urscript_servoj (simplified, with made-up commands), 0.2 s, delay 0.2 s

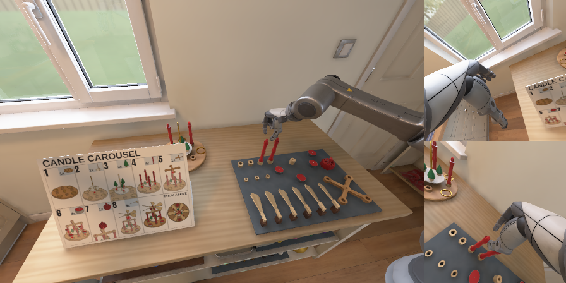R joints 45 76 -35 105 -112 63 -151, 617 -328 968, 4 0 -100, 98 17 4, 15, tips 15 29 134, 16 73 135, 7 46 80, -11 44 71. L joints 61 123 -37 129 100 -70 51, 455 481 1227, 0 -1 -100, -97 -26 0, 104, tips 9 10 133, 25 -112 135, 6 -113 135, -11 -113 131. Torso joints 682. Base. Camera 137 -14 1388, 74 -12 -66, -16 -99 0
right: servoj([0.7803, 1.3339, -0.6172, 1.8379, -1.9503, 1.0985, -2.6330])
right: rq_move(218)
right: set_thumb([0.015, 0.029, 0.134])
right: set_index([0.016, 0.073, 0.135])
right: set_middle([0.007, 0.046, 0.080])
right: set_ring([-0.011, 0.044, 0.071])
left: servoj([1.0726, 2.1503, -0.6433, 2.2601, 1.7380, -1.2277, 0.8961])
left: rq_move(0)
left: set_thumb([0.009, 0.010, 0.133])
left: set_index([0.025, -0.112, 0.135])
left: set_middle([0.006, -0.113, 0.135])
left: set_ring([-0.011, -0.113, 0.131])
set_torso([0.682])
set_base([0.000, 0.000, 0.0000])

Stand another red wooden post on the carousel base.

right: servoj([0.7659, 1.3246, -0.6253, 1.8337, -1.9682, 1.0815, -2.6309])
right: rq_move(215)
right: set_thumb([0.015, 0.028, 0.134])
right: set_index([0.016, 0.074, 0.135])
right: set_middle([0.007, 0.047, 0.080])
